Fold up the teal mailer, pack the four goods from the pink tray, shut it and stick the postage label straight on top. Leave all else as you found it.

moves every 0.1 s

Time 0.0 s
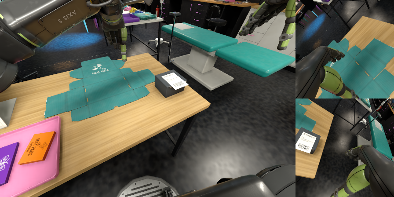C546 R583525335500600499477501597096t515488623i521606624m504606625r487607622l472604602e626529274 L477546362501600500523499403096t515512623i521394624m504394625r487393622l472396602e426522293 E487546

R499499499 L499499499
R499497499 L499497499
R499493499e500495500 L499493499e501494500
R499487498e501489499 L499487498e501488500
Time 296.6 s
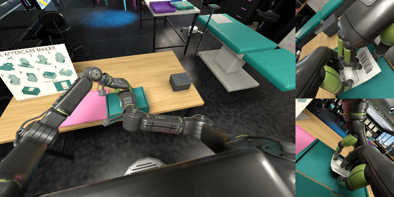C554 R472628336488591540474458587020t515529625i521564625m504565626r488565621l472567610e560613294 L468631351503600501407503464033t515477624i521429625m504429625r487428622l473426609e410593280 E489554

Lt492502500
Lt492502501
hold
R500500500
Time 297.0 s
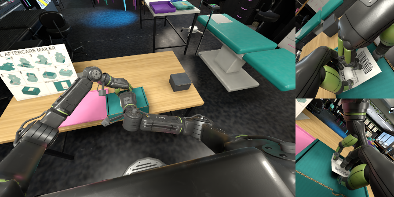C554 R472628336488591541474458587020t515529625i521564625m504565626r488565621l472567610e560613294 L468631351503600501407503464033t514477625i521429625m504429625r487428622l473426609e410593280 E489554

R500500501 Lt493502500
hold
Rt500500499
hold
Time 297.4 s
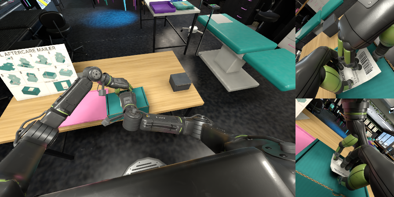C554 R472628336488591541474458587020t515530624i521564625m504565626r488565621l472567610e560613294 L468631351503600501407503464033t514477625i521429625m504429625r487428622l473426609e410593280 E489554

Lt494502499
hold
hold
R502500495
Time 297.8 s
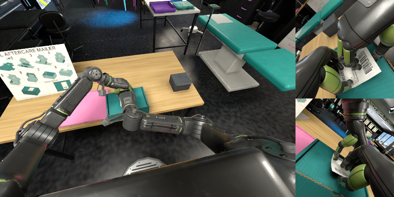C554 R472628336488591541474458587020t515530624i521564625m504565626r488565621l472567610e560613294 L468631351503600501407503464033t514477624i521429625m504429625r487428622l473426609e410593280 E489554

R503500491 Lt495502500
R503499488
R503499490e502501499
R502500494
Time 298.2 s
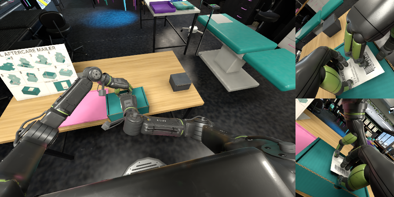C554 R473628332488591541474458587020t515530624i521564625m504565626r488565621l472567610e560614292 L468631351503600501407503464033t514477624i521429625m504429625r487428622l473426609e410593280 E489554

Lt495502501
hold
Lt495503501
hold
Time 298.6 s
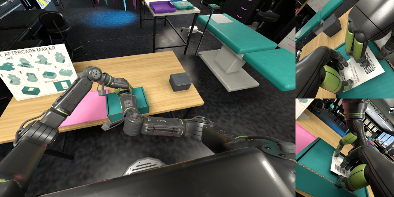C554 R474628332488591541474458587020t515530624i521564625m504565626r488565621l472567610e561614292 L468631352503600501407503464033t514477625i521429625m504429625r487428622l473426609e410593280 E489554

hold
Lt496503500
hold
hold
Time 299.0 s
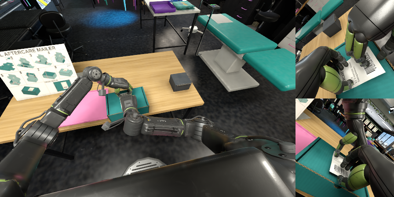C554 R474628332488591541474458587020t515530624i521564625m504565626r488565621l472567610e561613292 L468631352503600501407503464033t514477625i521429625m504429625r487428622l473426609e410593280 E489554

hold
R506496483503500501500 Lt496503500
R511494467507500502500
R512502462511501503500e513510481 Lt496503500
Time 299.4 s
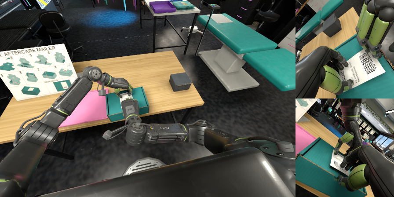C554 R476627323486587547475451584020t515530624i521564625m504565626r488565621l472567610e563616289 L468631351503600501407503464033t514477624i521429625m504429625r487428622l473426609e410593280 E489554

R510514466514501504500e515509480
R507526476515500504500e515508480
R504534486514500504500e512507483
R501535496511500503500e506504490 L500504496t497503500
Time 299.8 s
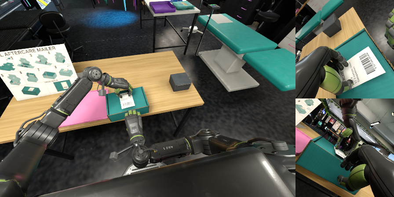C554 R479636315482576562479435573020t515529624i521564625m504565626r488565621l472567610e568619281 L468631352503600501407503464033t514477624i521429625m504429625r487428622l473426609e410593280 E489554

R499530504508499502500 L501503491
R497519510505499501500 L502503486
R496509511 L504502482t502503501e491503490
R497502507 L505502479t504503501
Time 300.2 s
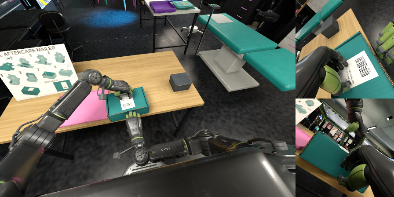C555 R477646319480570568480429567020t515529624i521564625m504565626r488565621l472567610e568619280 L469631346503600502407503464035t509479624i521429625m504429625r487428622l473426609e408594276 E489554

R500499502 L505502479t506502501
L506502480t506501501
L506502481t506501501
L506502480t505500501
